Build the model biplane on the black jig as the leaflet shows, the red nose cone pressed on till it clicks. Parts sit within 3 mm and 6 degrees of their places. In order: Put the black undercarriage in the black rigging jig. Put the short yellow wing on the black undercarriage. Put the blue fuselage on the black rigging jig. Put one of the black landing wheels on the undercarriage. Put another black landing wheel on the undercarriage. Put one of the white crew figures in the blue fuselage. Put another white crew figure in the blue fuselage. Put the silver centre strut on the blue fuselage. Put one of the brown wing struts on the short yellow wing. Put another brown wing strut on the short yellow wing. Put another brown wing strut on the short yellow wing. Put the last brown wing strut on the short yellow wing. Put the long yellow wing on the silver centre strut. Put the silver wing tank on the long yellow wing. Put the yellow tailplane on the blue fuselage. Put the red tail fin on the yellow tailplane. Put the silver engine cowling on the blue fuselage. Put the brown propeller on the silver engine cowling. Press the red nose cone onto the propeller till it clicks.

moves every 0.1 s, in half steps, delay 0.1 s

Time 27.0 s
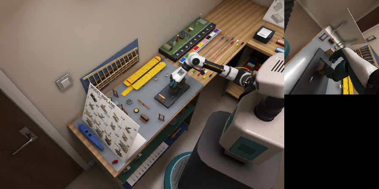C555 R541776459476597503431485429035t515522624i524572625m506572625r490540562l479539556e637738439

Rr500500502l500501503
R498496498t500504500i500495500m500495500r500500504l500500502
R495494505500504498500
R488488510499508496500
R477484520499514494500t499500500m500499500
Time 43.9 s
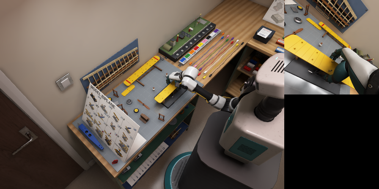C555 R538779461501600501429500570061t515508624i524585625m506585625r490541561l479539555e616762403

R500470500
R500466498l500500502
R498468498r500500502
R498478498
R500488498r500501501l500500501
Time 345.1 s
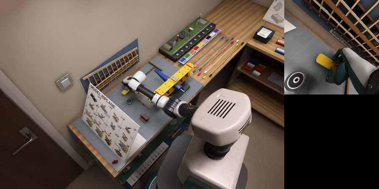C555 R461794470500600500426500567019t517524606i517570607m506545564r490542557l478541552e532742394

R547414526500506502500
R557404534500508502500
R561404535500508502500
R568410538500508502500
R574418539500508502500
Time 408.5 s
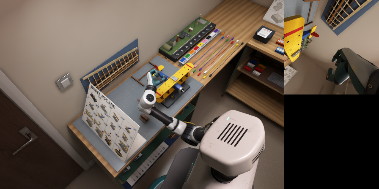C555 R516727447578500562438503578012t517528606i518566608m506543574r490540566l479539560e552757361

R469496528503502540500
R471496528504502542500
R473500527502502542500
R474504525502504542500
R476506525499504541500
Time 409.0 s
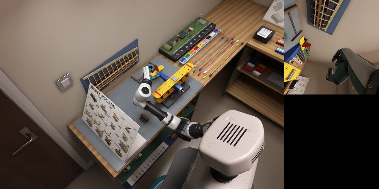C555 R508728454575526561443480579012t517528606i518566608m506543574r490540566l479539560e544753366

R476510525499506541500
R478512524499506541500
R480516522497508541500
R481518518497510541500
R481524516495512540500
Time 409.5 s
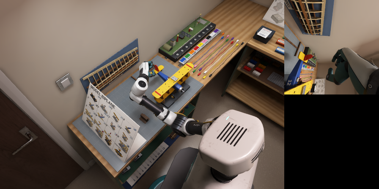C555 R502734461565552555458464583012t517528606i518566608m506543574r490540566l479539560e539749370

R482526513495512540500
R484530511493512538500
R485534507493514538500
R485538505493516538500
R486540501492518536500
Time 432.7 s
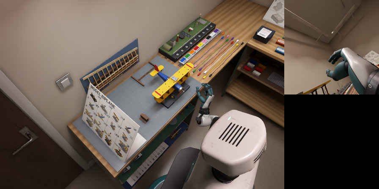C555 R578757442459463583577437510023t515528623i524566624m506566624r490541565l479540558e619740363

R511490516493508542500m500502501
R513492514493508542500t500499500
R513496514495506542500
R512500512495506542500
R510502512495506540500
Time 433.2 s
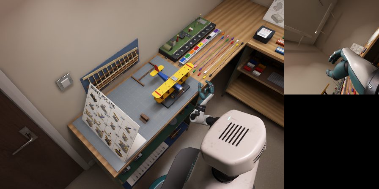C555 R583756446478455587595468507027t515526624i524568625m506568625r490540566l479539559e615743363

R510504510495508540500
R508506509495508542500
R505510507495508542500
R505514505495508542500
R505516505495510542500
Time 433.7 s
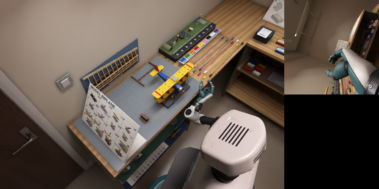C555 R586758449499455590600503502028t515526624i524568625m506568625r490540566l479539559e612745364

R501518504497510541500
R499520504497510539500
R496522501495510540500
R494524499495510540500
R489528498495510540500
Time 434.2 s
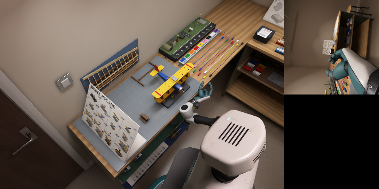C555 R588764450521463590593537493028t515526624i524568625m506568625r490540566l479539559e607748364

R487530496495510542500
R485530495495510542500
R484530493495512540500
R482528489493512540500
R484520489494510534500
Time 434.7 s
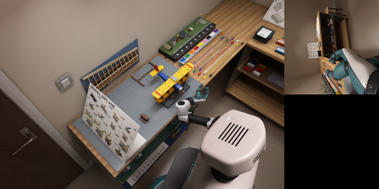C555 R586772449540477589574565483028t515526624i524568625m506568625r490540566l479539559e603750365

R490510492
hold
hold
hold
hold
R490504490497504515500
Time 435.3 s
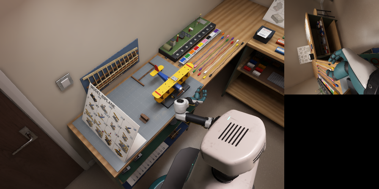C555 R585775448545484588565573480028t515526624i524568625m506568625r490540566l479539559e602750365

R482514479495510529500
R476518470493514538500
R475518466493514538500
R473514466491514538500
R469514465491514538500
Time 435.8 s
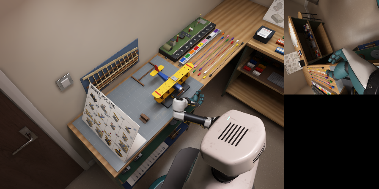C555 R580780441556504583539587470028t515526624i524568625m506568625r490540566l479539559e603749365

R464512462489514539500
R460510459489514539500
R455506455489514539500
R451506454487514537500
R449504453485514537500
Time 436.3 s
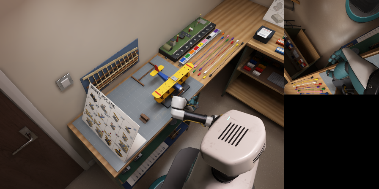C555 R571784430559531575506591458028t515526624i524568625m506568625r490540566l479539559e605747368

R444500451485514537500
R442494448484514535500
R437492445482514536500
R433486443480514536500
R430484442480514536500
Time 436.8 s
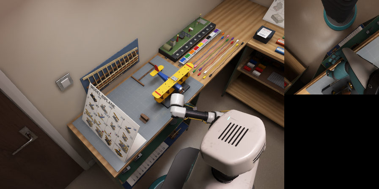C555 R557785417553558562473580447028t515526624i524568625m506568625r490540566l479539559e607743373

R428478440480514534500
R425474437478512533500
R423468435476512533500
R421466435476512533500
R414468443476510533500
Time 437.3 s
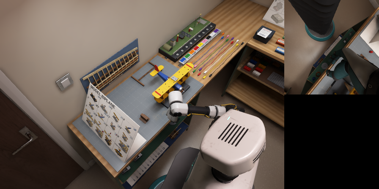C555 R539779401539581543448558437028t515526624i524568625m506568625r490540566l479539559e606737381

R408476452477508531500
R401488469478506526500
R394500485478506522500
R386510501479504520500
R384518509481502520500
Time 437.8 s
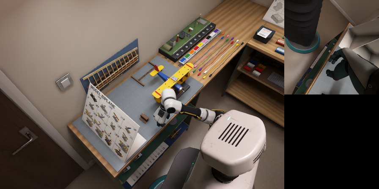C555 R515778393522595524435533432028t515526624i524568625m506568625r490540566l479539559e586751373

R383520516481500518500
R383520517481500518500
R385520517481500518500
R389520516483502517500
R401522514484502515500
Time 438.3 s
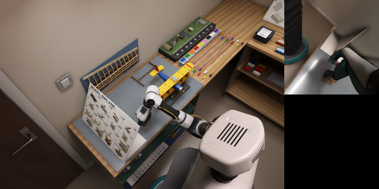C555 R485783397508599507431511428028t515526624i524568625m506568625r490540566l479539559e558755369

R419522511488502512500
R442522507492500510500
R462518505496500509500
R482514501
R496508501
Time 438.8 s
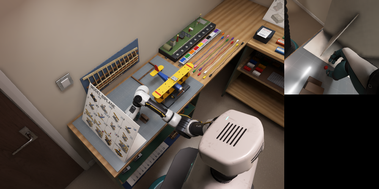C555 R471789398500600500431500428028t515526624i524568625m506568625r490540566l479539559e546753369

R502504498
R502500498
hold
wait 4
R506496497
hold
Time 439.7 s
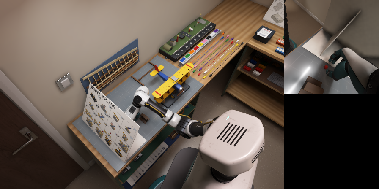C555 R471790398500600500431500428028t515526624i524568625m506568625r490540566l479539559e546753368

hold
hold
R499506496
R499516496
R499526496
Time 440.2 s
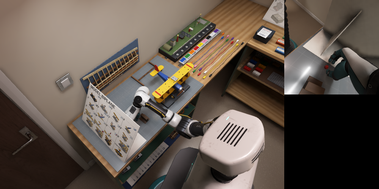C555 R472791398500600500431500428028t515526624i524568625m506568625r490540566l479539559e547753368

R499528496
R499524496
R501518496
R500508498500502500500
hold
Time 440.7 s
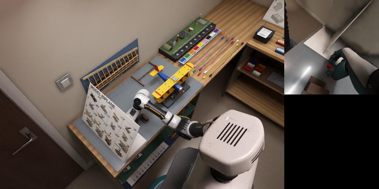C555 R472797398500600500430500428027t515526624i524568625m506568625r490540566l479539559e546754367

R500498498
hold
R502498498
Rt500505500i500496500m500495500
hold
Rt500505500i500495500m500495500
Rt500505500i500495500m500495500
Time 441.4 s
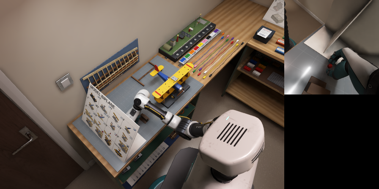C555 R472798398500600500430500428020t515530624i524565625m506564625r490540566l479539559e546754367

Rt500504500i500495500m500495500
Rt500504500i500495500m500495500
Rt500505500i500495500m500494500
Rt500500499i500495500m500499500
Rt500502499i500498500m500498499
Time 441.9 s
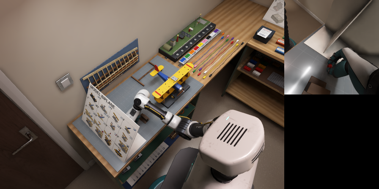C555 R472797398500600500430500428010t515533625i524558626m507558626r490540566l479539559e546754367

Rt500507498i499498499m500496498r500500499
Rt501513496i499497498m499494497r500500497l500500498
Rt501514496i499496498
Rr500500497l501500497
Rt500511497i499495498m500494497r500500497
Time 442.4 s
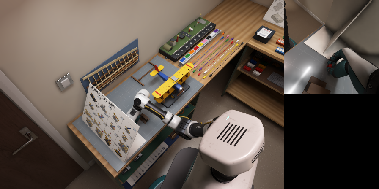C555 R472798398500600500430500428008t516535624i524557625m506558625r490540564l479539558e546754367

Rr500500497l501501497
Rr500500497
hold
Rr500500497l500500498
R500494498
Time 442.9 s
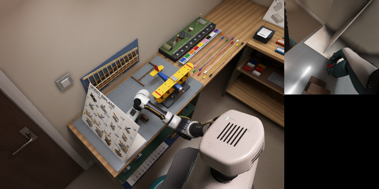C555 R472798398500600500430500428008t516535624i524557625m506558625r490540560l479540554e546754367

R500488498
R502480498m500494498r500501498l500501498
R507472495502500500500
R523464490504500499500
R538456485508500497500t500509497i499497499m500495497r499501499l500501499
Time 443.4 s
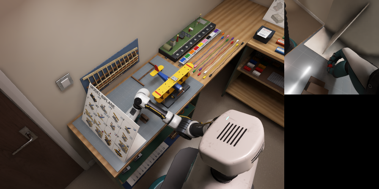C555 R473793398500600501430501428008t515535624i524557625m506558626r491540557l479541551e548754367

R560454481513500495500r499502499
R577454476517500495500t500510497i499496499m500494497
R594460468519500492500t500511497i499495499
R606462466523500492500t500512496i499494498m499493497r500501500
R612464465523500492500t500513496
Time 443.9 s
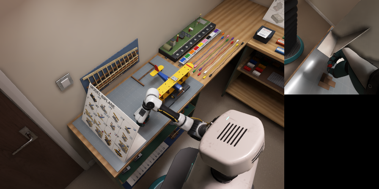C555 R493783393505599516430515430008t515535624i524557625m507558625r490542556l478542551e568758365

R612466465525500491500
R605470473524500489500
R599478484526500487500
R587490500528498487500
R580502516530498484500
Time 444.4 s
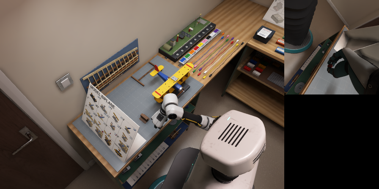C555 R519777389512592538432535436007t515535624i524557625m506558625r490543556l478542551e598751368

R569512532531498482500
R565518545535496479500
R558522552534496477500
R557522555536496475500
R556518553534494475500
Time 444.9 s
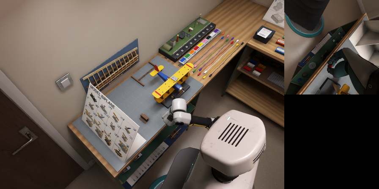C555 R536781401525575562442563448007t515535624i524557625m506558625r490543556l478542551e607749363

R556514551534494473500
R554508551532494474500
R552506549531494472500t500511497m500493498
R550502550531492470500t500513496m500493497
R549500548529492470500
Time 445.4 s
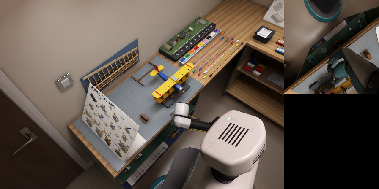C555 R550782415535548580461585466007t515535624i524557625m506558626r490543556l478542551e610749356

R548494548527490469500
R545490547527490469500
R543486545524490467500
R539484544524490467500
R536480542522490465500
